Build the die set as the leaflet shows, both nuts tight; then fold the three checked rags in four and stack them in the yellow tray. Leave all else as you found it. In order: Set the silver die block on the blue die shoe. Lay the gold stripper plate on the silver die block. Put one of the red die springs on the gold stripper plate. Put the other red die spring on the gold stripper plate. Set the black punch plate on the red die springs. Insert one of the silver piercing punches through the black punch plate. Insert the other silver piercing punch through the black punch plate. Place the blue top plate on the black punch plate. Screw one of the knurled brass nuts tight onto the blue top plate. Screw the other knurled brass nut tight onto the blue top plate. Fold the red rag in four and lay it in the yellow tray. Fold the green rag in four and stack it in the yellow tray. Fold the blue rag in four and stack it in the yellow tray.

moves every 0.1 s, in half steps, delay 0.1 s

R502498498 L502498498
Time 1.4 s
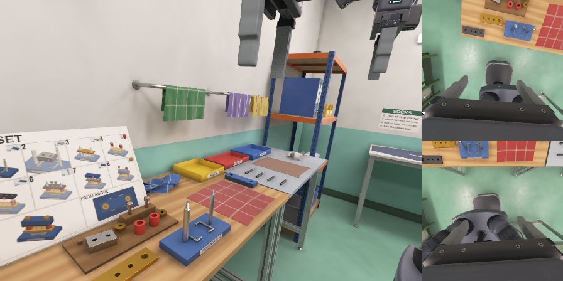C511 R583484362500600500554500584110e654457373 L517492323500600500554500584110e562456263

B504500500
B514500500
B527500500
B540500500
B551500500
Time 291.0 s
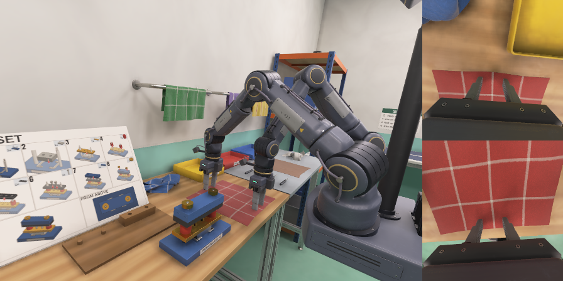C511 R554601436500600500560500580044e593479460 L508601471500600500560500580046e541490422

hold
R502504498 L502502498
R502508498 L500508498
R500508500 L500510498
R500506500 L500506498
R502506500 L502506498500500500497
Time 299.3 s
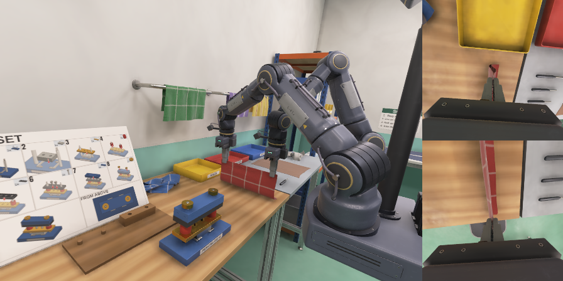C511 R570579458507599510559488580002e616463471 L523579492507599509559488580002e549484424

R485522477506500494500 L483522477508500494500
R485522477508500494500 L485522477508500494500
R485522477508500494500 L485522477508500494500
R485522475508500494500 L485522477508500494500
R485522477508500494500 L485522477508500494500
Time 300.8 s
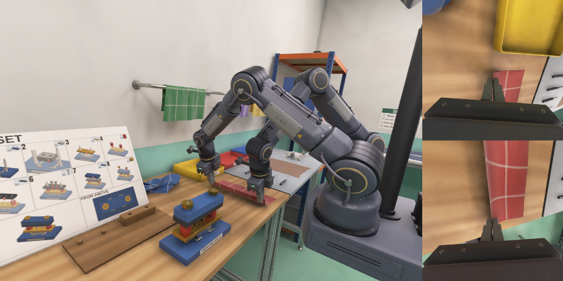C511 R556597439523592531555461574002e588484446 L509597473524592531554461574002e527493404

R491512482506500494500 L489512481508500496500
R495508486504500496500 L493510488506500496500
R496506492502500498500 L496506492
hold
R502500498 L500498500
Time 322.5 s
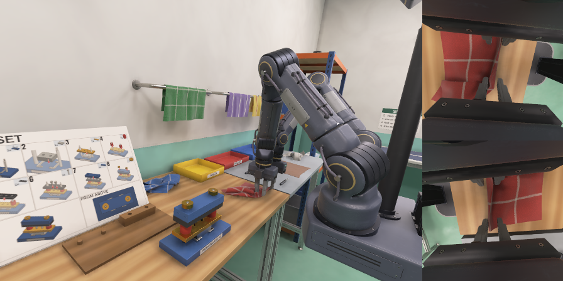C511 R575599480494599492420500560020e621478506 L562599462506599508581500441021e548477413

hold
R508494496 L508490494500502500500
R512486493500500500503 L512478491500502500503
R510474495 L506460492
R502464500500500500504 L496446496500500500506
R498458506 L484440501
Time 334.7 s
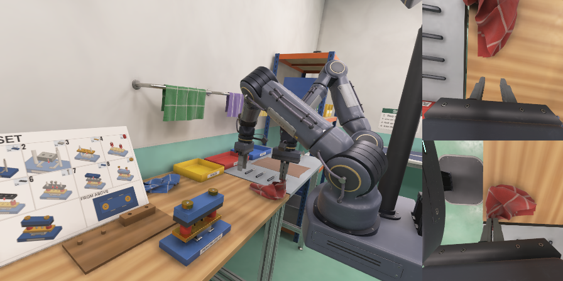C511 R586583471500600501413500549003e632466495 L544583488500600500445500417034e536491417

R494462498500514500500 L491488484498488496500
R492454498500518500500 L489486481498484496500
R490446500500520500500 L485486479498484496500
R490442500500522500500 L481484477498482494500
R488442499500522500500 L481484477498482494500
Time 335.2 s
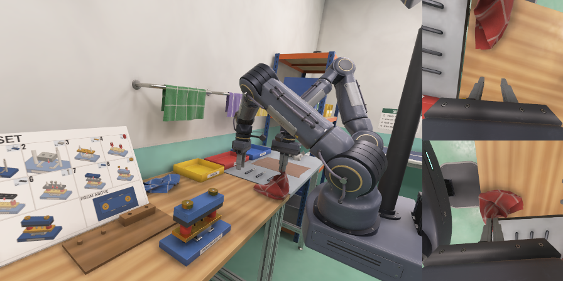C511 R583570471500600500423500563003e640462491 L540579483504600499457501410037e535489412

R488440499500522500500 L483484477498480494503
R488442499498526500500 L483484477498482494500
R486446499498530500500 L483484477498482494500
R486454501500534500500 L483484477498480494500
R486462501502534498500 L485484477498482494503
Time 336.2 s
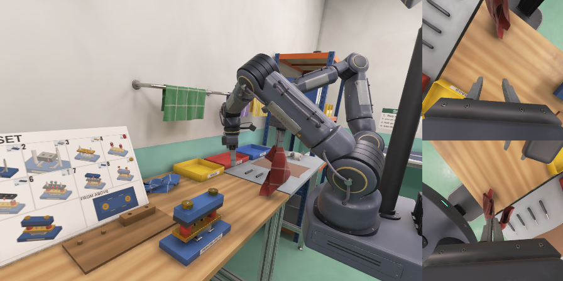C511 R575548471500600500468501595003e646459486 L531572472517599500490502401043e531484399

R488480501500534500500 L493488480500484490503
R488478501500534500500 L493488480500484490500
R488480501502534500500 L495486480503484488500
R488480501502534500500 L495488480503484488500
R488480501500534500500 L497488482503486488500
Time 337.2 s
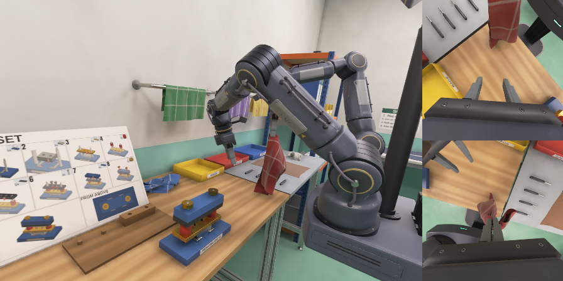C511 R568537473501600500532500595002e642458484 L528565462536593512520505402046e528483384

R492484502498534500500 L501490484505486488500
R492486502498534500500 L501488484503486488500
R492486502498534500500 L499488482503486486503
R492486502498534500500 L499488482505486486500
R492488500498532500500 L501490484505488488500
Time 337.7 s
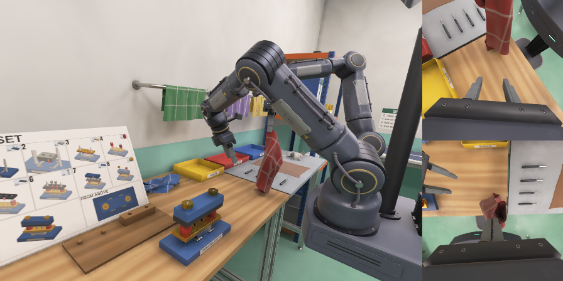C511 R565533473501600498561501579002e641458483 L528563458545587521534505406046e528482377

R496494500498520500500 L502492490502492492500
hold
hold
hold
hold
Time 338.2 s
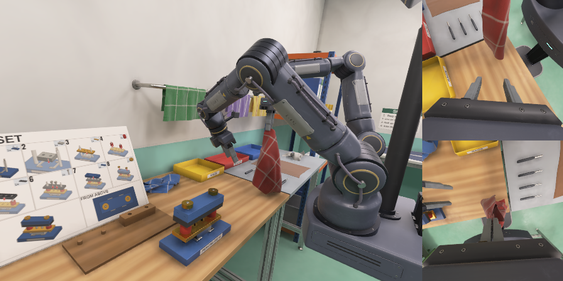C511 R564532473501600497570502571002e640458483 L528562456548584525539505408049e528482375

hold
hold
hold
R504498500
hold
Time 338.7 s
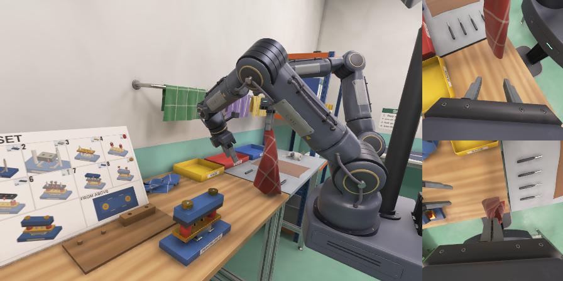C511 R564532473501600497570502571002e640458483 L528562456548584525539505408049e528482375

hold
hold
hold
hold
hold
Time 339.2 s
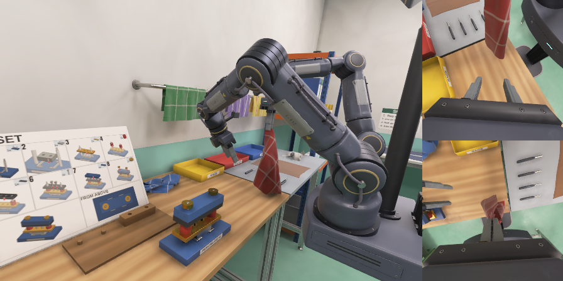C511 R564532474501600497570502571002e640458483 L528562456548584525538505408049e528482375

R498494500500516500500 L502494494502494496500
R494490500498530500500 L501490488504488490500
R494490500496534500500 L499488482505486488500
R494492500496534500500 L501488482505486486500
R494492502496534500500 L503488486505486486500
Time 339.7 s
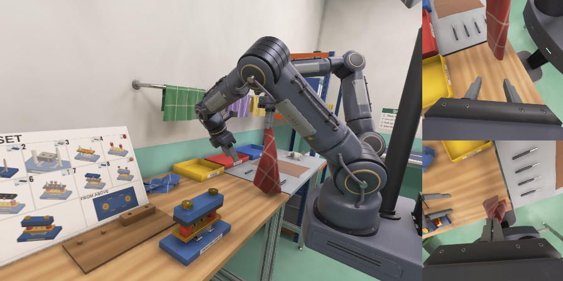C511 R563531474500600495583503556002e640458482 L527560453551580531546505412049e528482369

R494492502496534500500e494504506 L503490486505486486500
R496494500496534500500 L503490486507486488500
R496494502496534500500 L503490486507486488500
R496494500494534500500 L505490488507488486500
R496496502494534500500 L505490488507488486500
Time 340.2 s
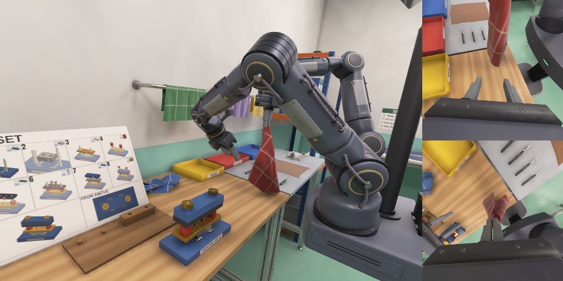C511 R561529474499600491596504526002e639458483 L527557450555572542558503419049e529482362

R496496502496534500500 L505490488509488488500
R496494500496534500500 L506490490509488488500
R496494502494534500500 L508492490509488488500
R496496502494534500500 L508492490511488489500
R496496502494534500500 L508492492511488489500e499512470
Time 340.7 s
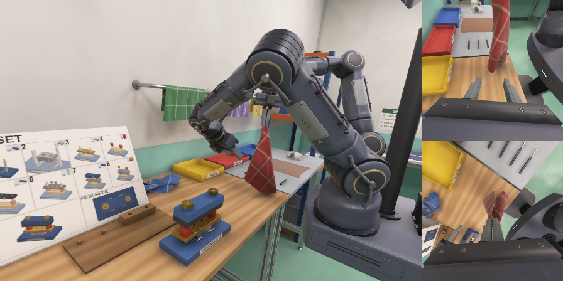C511 R559528475496599487600503494002e639458482 L529555447558561554567502426049e530483355

R496496502496534500500 L510494493511488487500
R496496502496534500500 L512494495513490487500
R496496502494534500500 L510492495513490489500
R496494502494534500500 L510492493511488489500
R496494502496534500500 L510494493511488489500
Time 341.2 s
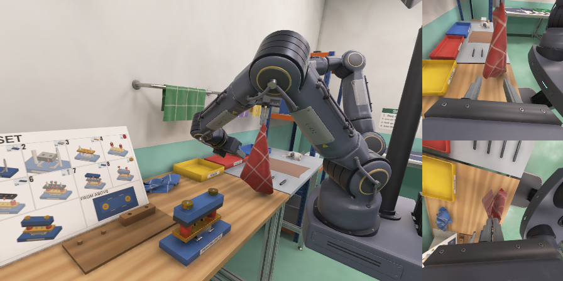C511 R557527475492598484593501462002e639458481 L531554445558548566575501434049e531485348

R498496502496530500500 L510494495510490491500
R498498502496526502500 L508494496508492492500
R498498502496518502500 L506496498506494494500
R500498500498512500500 L506498498504496496500
R502498500 L504498498
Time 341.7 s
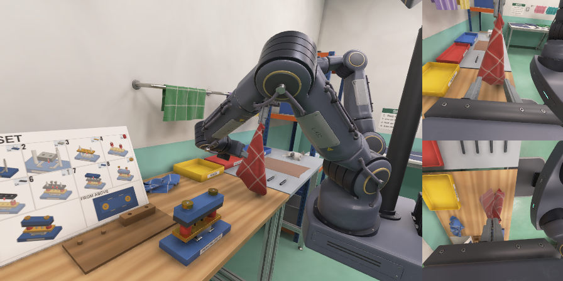C511 R556527476488598483582500442002e640458481 L532553444555538574580500440049e531487343

hold
hold
hold
hold
hold
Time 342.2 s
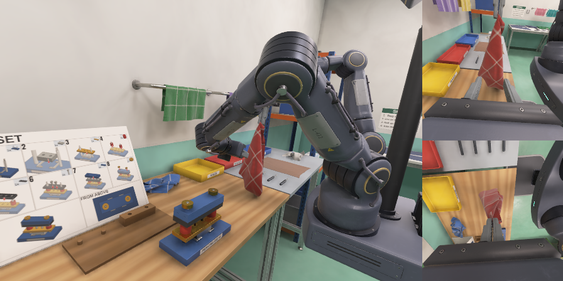C511 R556527476488598483581500441002e640458481 L533553444555538574580500441049e531487343

hold
hold
hold
hold
hold
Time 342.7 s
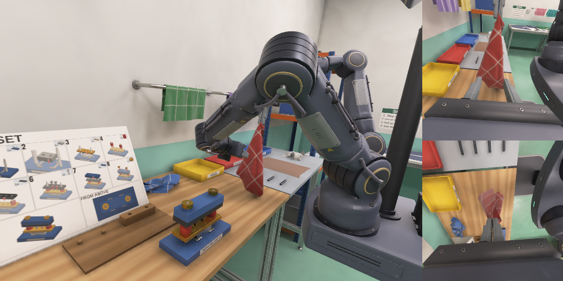C511 R556527476488598483581500441002e640458481 L533553444555538574580500441049e531487343

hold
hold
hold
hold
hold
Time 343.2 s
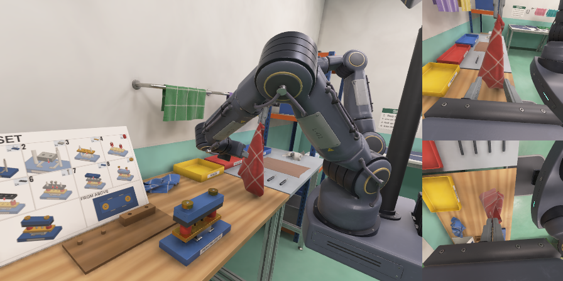C511 R556527476488598483581500441002e640458481 L533553444555538574580500441049e531487343

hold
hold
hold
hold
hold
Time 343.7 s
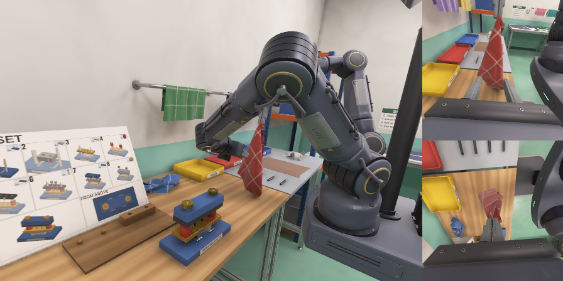C511 R556527476488598483581500441002e640458481 L533553444555538574580500441049e531487343

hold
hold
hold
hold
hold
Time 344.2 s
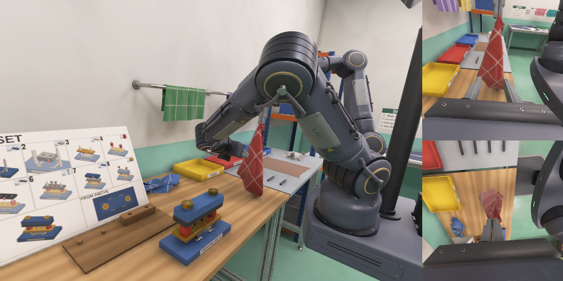C511 R556527476488598483581500441002e640458481 L533553444555538574580500441049e531487343

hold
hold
R504492500500494500500
R504484500502486500500
R504476502504478498500
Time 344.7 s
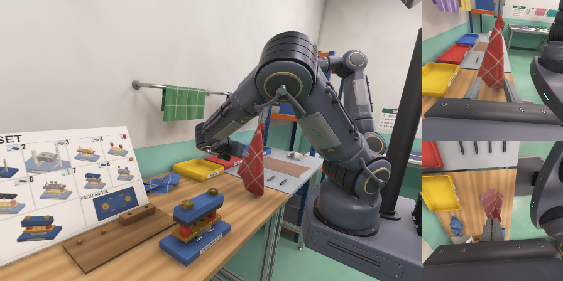C511 R556525476489598483584500445002e640458481 L533553444555538574580500441049e531487343

R504472502504472498500
R504470502504466498500
R506474502506464498500
R504480502506464500500
R504484502504464502500
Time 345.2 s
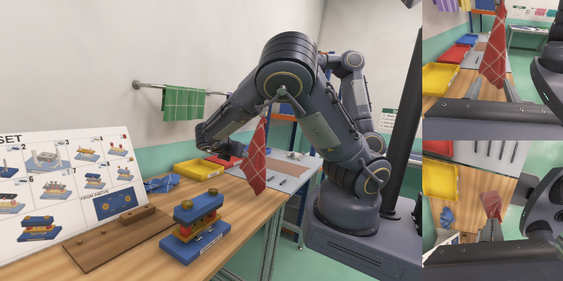C511 R556518476495599486596501473002e638458481 L533553444555538574580500441049e531487343

R504488502502464502500
R504490502502462502500
R504492500502462504500
R502494500502462504500
R502494500504464504500
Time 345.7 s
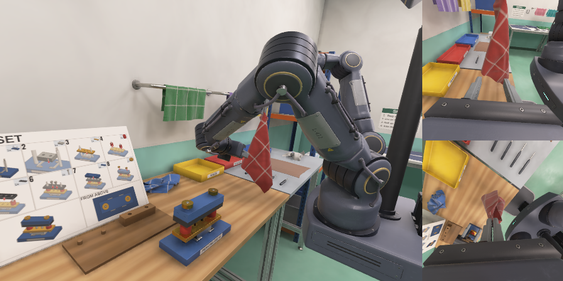C511 R556516477497599486600504508002e637459482 L533553444555538574580500441049e531487343

R502494500504464504500
R504494500502464504500
R504494502502462502500
R504494502502462502500
R502496500502464504500
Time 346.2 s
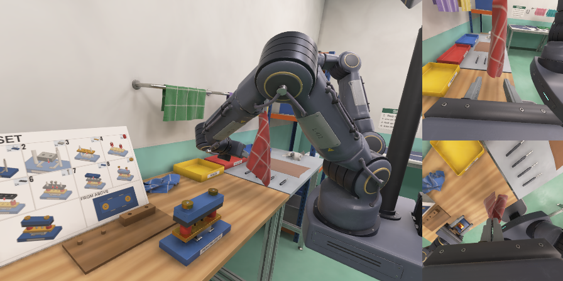C511 R556515477499599488591506542002e636459483 L532553444555538574580500441049e531487343

R502496500502464504500
R504496500502464504500
R504496502502464504500
R502496502502462504500
R502496500502462504500
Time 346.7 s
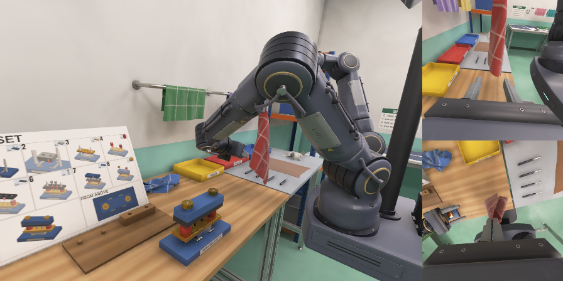C511 R556514477499599489571508570002e635460484 L533553444555538574580500441049e531487343

R502496500502462504500
R504496500502464504500
R504498500502464504500
R504498500502464504500
R502496500502462504500
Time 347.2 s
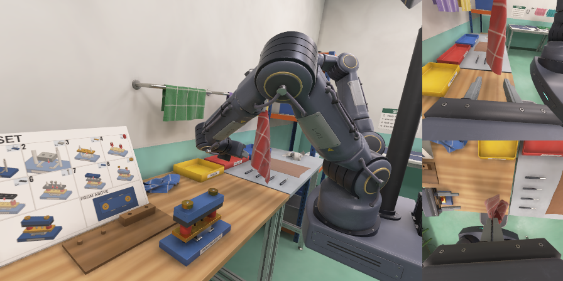C511 R556513477499600490542509590002e635460485 L533553444555538574580500441049e531487343

R502496500502462504500
R502498500502462504500
R502498500502464504500
R502498502502464504500
R502496502502464504500
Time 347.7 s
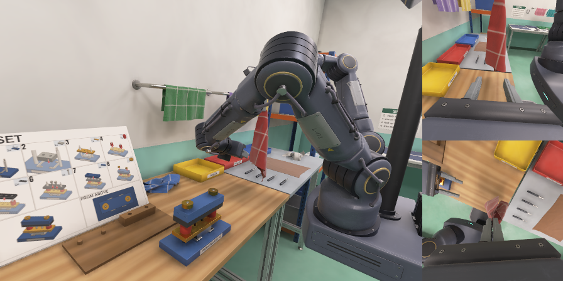C511 R556513477499600491508509599002e635461486 L533553444555538574580500441049e531487343

R502496500502462504500
R504496500502464506500
R504498500502464506500
R502498500502464504500
R502496500502464504500
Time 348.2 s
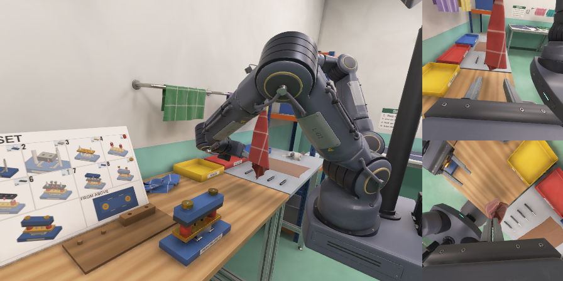C511 R556512478497600492473507596002e636461488 L533553444555538574580500441049e531487343

R502496500502462504500
R504496500502462504500
R502498500502464504500
R502498500502464504500e497506512
R502496500502464504500
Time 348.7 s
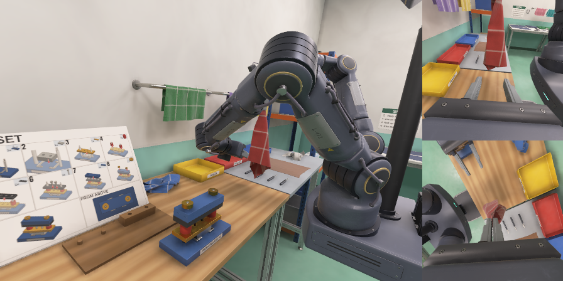C511 R556512478496600493439503579002e636462489 L533553444555538574580500441049e531487343

R502496502502464504500
R502498500502468504500
R502498500502472504500
R502498500502480502500
R502498500502488502500
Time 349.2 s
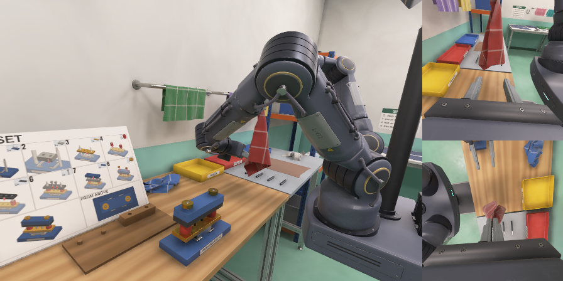C511 R556511478495600493422500562002e636463491 L533553444555538574580500441049e531487343

R502498500500494500500
R504498500
hold
hold
hold
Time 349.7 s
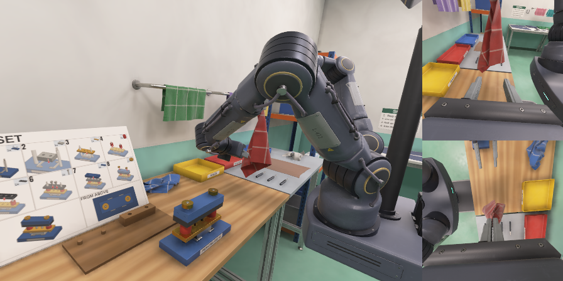C511 R556511478495600493420501560002e636463491 L533553444555538574580500441049e531487343

hold
hold
hold
hold
hold
